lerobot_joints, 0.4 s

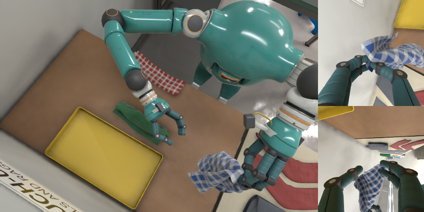R joints 85 85 -40 118 119 -29 -124, 545 -81 982, 36 88 -31, -93 33 -14, 39, tips 0 -28 144, 12 28 146, -12 28 146. L joints 159 58 -74 89 -102 94 -107, 600 87 1221, 80 1 -61, -60 -17 -78, 0, tips 0 5 141, 12 -8 145, -12 -8 145. Torso joints 311. Base. Camera 700 -109 1669, -31 -10 -95, -49 87 7
{"right_j1.pos": 85.3, "right_j2.pos": 84.7, "right_j3.pos": -39.8, "right_j4.pos": 118.1, "right_j5.pos": 119.5, "right_j6.pos": -29.3, "right_j7.pos": -124.4, "right_grip.pos": 31, "right_thumb_x.pos": 0.0, "right_thumb_y.pos": -27.6, "right_thumb_z.pos": 144.5, "right_index_x.pos": 11.5, "right_index_y.pos": 28.4, "right_index_z.pos": 145.9, "right_middle_x.pos": -11.5, "right_middle_y.pos": 27.7, "right_middle_z.pos": 145.8, "left_j1.pos": 158.7, "left_j2.pos": 57.7, "left_j3.pos": -73.7, "left_j4.pos": 88.6, "left_j5.pos": -101.6, "left_j6.pos": 94.2, "left_j7.pos": -107.2, "left_grip.pos": 0, "left_thumb_x.pos": 0.0, "left_thumb_y.pos": 5.1, "left_thumb_z.pos": 140.9, "left_index_x.pos": 11.5, "left_index_y.pos": -7.8, "left_index_z.pos": 145.0, "left_middle_x.pos": -11.5, "left_middle_y.pos": -8.1, "left_middle_z.pos": 144.8, "t1.pos": 311.1, "forward.pos": 0.0, "left.pos": 0.0, "turn_left.pos": 0.0}

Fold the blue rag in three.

{"right_j1.pos": 93.9, "right_j2.pos": 82.5, "right_j3.pos": -44.4, "right_j4.pos": 117.0, "right_j5.pos": 107.8, "right_j6.pos": -25.2, "right_j7.pos": -116.3, "right_grip.pos": 28, "right_thumb_x.pos": 0.0, "right_thumb_y.pos": -28.8, "right_thumb_z.pos": 145.8, "right_index_x.pos": 11.5, "right_index_y.pos": 27.9, "right_index_z.pos": 146.4, "right_middle_x.pos": -11.5, "right_middle_y.pos": 28.3, "right_middle_z.pos": 146.6, "left_j1.pos": 158.6, "left_j2.pos": 57.8, "left_j3.pos": -73.7, "left_j4.pos": 88.8, "left_j5.pos": -101.6, "left_j6.pos": 94.2, "left_j7.pos": -107.1, "left_grip.pos": 0, "left_thumb_x.pos": 0.0, "left_thumb_y.pos": -14.7, "left_thumb_z.pos": 128.9, "left_index_x.pos": 11.5, "left_index_y.pos": 11.2, "left_index_z.pos": 135.5, "left_middle_x.pos": -11.5, "left_middle_y.pos": 10.1, "left_middle_z.pos": 135.5, "t1.pos": 311.6, "forward.pos": 0.0, "left.pos": 0.0, "turn_left.pos": 0.0}
